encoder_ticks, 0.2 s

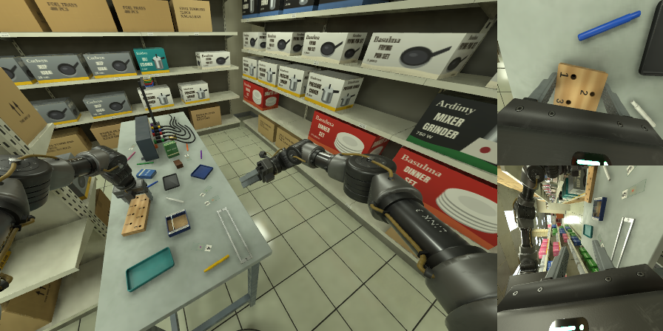R joints 81 10 -100 45 -36 72 -67, 599 24 1027, -41 87 -27, 39 -10 -91, 45. L joints 89 41 -123 54 -53 12 128, 638 518 866, 17 6 -98, 31 -95 0, 80. Torso joints 779. Base. Camera 136 1 1486, 78 1 -63, 1 -100 0
2971,2158,905,2564,1643,2870,1287,45,3060,2516,647,2667,1449,2184,3509,80,779,0,0,2048

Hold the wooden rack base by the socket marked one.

2972,2160,907,2569,1641,2867,1286,45,3084,2528,653,2703,1430,2171,3510,70,779,0,0,2048
